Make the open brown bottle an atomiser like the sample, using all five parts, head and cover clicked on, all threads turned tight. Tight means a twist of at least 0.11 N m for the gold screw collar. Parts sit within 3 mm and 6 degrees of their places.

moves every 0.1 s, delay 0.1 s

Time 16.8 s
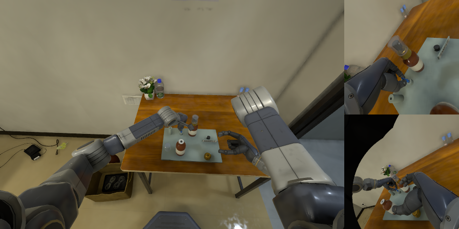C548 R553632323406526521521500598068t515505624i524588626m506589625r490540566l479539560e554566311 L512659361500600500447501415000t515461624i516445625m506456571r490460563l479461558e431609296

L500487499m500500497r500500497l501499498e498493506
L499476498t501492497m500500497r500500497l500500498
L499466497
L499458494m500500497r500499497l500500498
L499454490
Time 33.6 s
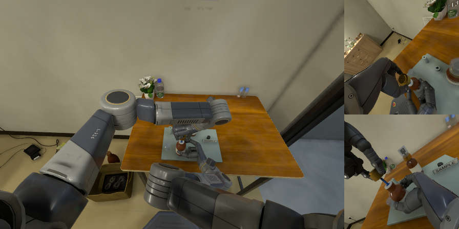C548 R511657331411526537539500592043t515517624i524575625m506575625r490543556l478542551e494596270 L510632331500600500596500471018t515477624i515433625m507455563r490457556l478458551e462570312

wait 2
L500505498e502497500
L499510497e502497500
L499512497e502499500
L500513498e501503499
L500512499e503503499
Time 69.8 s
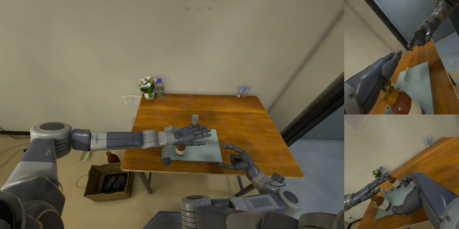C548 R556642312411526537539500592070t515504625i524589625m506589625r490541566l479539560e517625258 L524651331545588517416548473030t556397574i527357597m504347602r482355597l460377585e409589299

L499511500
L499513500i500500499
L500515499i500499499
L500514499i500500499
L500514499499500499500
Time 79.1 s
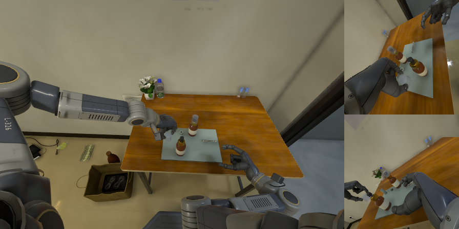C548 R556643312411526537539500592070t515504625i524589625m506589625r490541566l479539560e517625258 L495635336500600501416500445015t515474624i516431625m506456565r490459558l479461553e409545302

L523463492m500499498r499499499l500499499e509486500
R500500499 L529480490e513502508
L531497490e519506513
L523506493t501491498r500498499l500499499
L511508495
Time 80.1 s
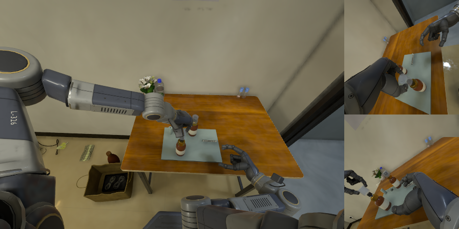C548 R555643312411526537539500592070t515504625i524589625m506589625r490541566l479539560e517625258 L510625331500600500416500445016t515474624i516431625m506455563r490457556l478459551e418540305

L497508499502500498500
L498513498
L499516498501500499500
L500513499
L500509499t501494499i500507498e502505502
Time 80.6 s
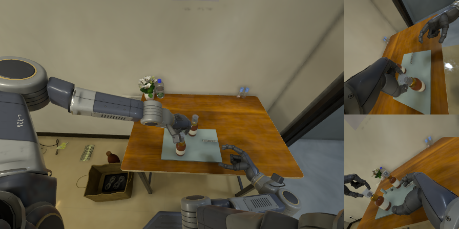C548 R555643312411526537539500592070t515504625i524589625m506589625r490541566l479539560e517625258 L509631331502600503416503445016t515474624i516431626m506455563r490457556l478459551e417545306

L500506499t500498500i500502500
L500504499t500501500i500499500
L500503499t500502500i501498500
Lt500503500i501497500
Lt500504500i500496500
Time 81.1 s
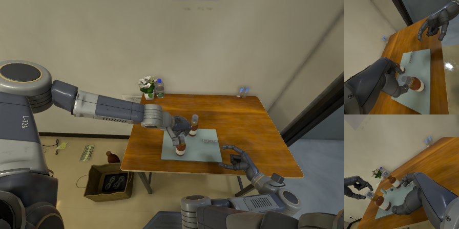C548 R555643312411526537539500592070t515504625i524589625m506589625r490541566l479539560e517625258 L509634331502600503416503445019t515476624i516428626m506455563r490457556l478459551e417547307

Lt500505500i499496500m500501505r500502504l500501503
Lt500505500m500501506r500501503
Lt500503500m500500506r500502506l501502506
L500498499m500500506r500500504l501501503
L500494499499500502500m500500505r500500504
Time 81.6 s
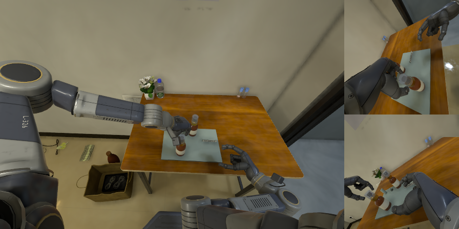C548 R555643312411526537539500592070t515504625i524589625m506589625r490541566l479539560e517625258 L509634331502600503416503445027t515482624i515424626m506456569r490459561l478461556e417547307

L502489501498500504500r500500502l500500502
L510487506496500509500m500500502r500500502
L518489510494500513500r500500502e538486509
L520497509494500511500l501500502e536498510
L516506507495500508500r500501501e528509509
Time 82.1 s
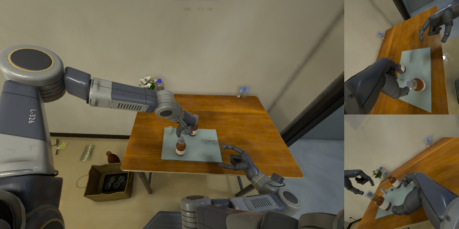C548 R555643312411526537539500592070t515504625i524589625m506589625r490541566l479539560e517625258 L515630335485599494417485446027t515482624i515424626m506456574r490459565l478461558e431541310

L507510503r500501501e517511506
L501510500e506508503
L498511499500500500500e502506502
L497514499
Lt501496500
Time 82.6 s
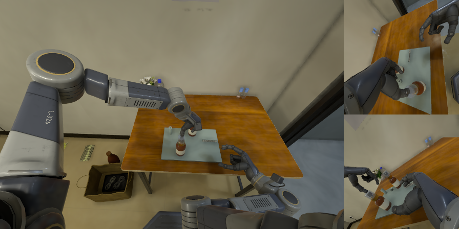C547 R555643313411526537539500592070t515504625i524589625m506589625r490541566l479539560e517625258 L518632337482598491418480446032t514487624i515424626m506456574r490460566l479461560e436544312

Lt501494501
Lt502493501
Lt502491501
Lt503490500
Lt503490500
Lt503490500
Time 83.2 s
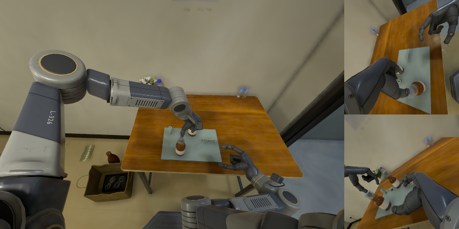C547 R555643313411526537539500592070t515504625i524589625m506589625r490541566l479539560e517625258 L518632337480598490418478447031t514487625i515424626m506456574r490460566l479461560e436544312

L495507499t503489499
L495500498t503494500i500495500
L495489499t503505500i500487500
L495476499t502510501
L484468496t499512500e480478489
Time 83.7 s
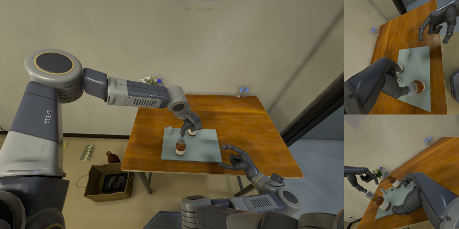C548 R555643312411526537539500592070t515504625i524589625m506589625r490541566l479539560e517625257 L517630336481598491418479446030t517482625i515418626m506456574r490460566l479461560e434543311

L472467493t498508500e471478485
L467474492t498505499e464495487
L468483494e465502488
L476490496
L486494497
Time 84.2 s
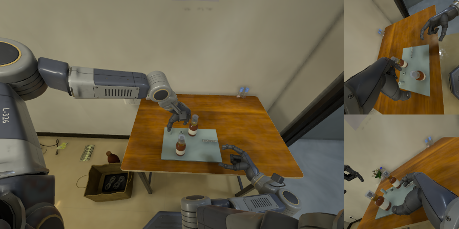C548 R555643312411526537539500592070t515504625i524589625m506589625r490541566l479539560e517625258 L503615334482598492418481446046t515495624i515411626m506456574r490460566l479461560e419536304

L494497498
hold
hold
hold
hold
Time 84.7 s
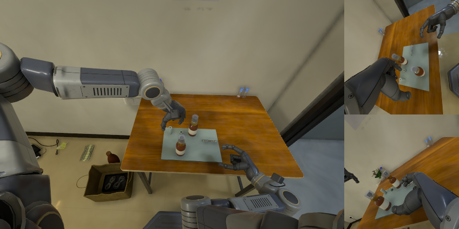C548 R555643312411526537539500592070t515504625i524589625m506589625r490541566l479539560e517625258 L499614333482598492418480446047t515496624i515411626m506456574r490460566l479461560e415535302

hold
hold
hold
hold
hold
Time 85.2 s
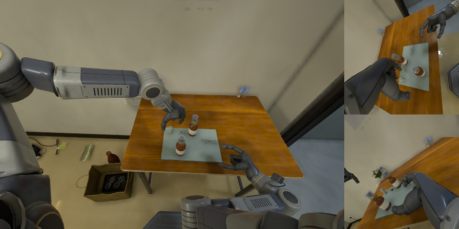C548 R555643312411526537539500592070t515504625i524589625m506589625r490541566l479539560e517625258 L499614333482598492418480446047t515496624i515411626m506456574r490460566l479461560e415535302

done
